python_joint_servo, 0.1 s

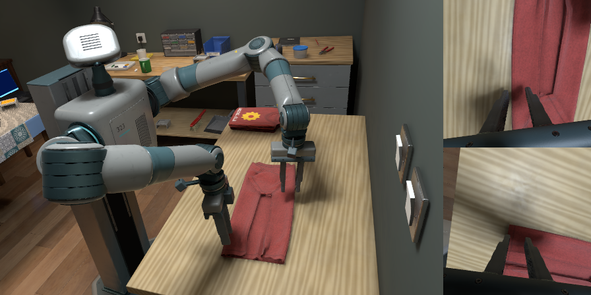R joints 120 35 -125 125 -85 61 68, 514 -167 865, 10 2 -100, -24 97 0, 32. L joints 109 18 -117 88 -68 74 -10, 637 84 872, -6 3 -100, -94 -33 4, 36. Torso joints 590. Base. Camera 846 -793 1572, -39 77 -51, 91 39 -10
right.servo_j([2.090, 0.614, -2.183, 2.178, -1.476, 1.068, 1.190])
right.gripper.move(0.032)
left.servo_j([1.909, 0.322, -2.033, 1.535, -1.187, 1.300, -0.169])
left.gripper.move(0.036)
torso.move(0.590)
base.move(0.000, 0.000, 0.000)

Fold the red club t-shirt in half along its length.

right.servo_j([2.086, 0.619, -2.190, 2.184, -1.493, 1.061, 1.258])
left.servo_j([1.911, 0.278, -2.050, 1.473, -1.148, 1.300, 0.018])
base.move(0.000, 0.000, -0.001)
